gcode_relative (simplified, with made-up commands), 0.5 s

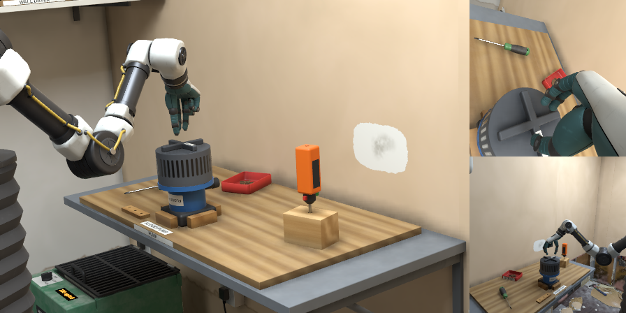R 564 -281 263, 0 1 -100, 96 29 0, 42, tips 15 18 124, 23 75 126, 7 76 125, -10 42 57, -22 41 52. Base. Camera -1112 -1277 640, 87 44 -23, 43 -90 -7

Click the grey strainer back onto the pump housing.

G91 G1 X-57.0 Y-1.2 Z49.8 A0.0 B0.0 C0.0 S60.1
M100 (thumb) -0.1 -6.2 0.1
M100 (index) 0.1 5.2 0.1
M100 (middle) 0.0 5.5 0.1
M100 (ring) 0.1 -0.2 4.5
M100 (little) 0.4 -1.1 4.9
